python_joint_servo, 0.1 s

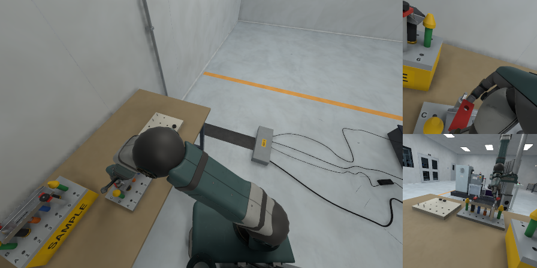R joints -69 47 101 -9 30, 253 599 172, -24 23 -94, 70 72 -1, 34, tips 16 11 124, 15 75 125, 7 45 63. Torso joints 775. Base. Head 0 54. Camera 13 173 898, 59 0 -81, 0 -100 0
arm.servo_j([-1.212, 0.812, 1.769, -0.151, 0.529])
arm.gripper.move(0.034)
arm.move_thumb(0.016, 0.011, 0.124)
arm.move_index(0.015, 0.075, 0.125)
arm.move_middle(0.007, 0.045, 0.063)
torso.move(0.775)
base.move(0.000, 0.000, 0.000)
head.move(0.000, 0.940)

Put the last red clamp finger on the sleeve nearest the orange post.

arm.servo_j([-1.201, 0.873, 1.633, -0.080, 0.526])
arm.gripper.move(0.018)
arm.move_thumb(0.016, 0.023, 0.123)
arm.move_index(0.016, 0.065, 0.123)
base.move(0.000, 0.000, -0.001)
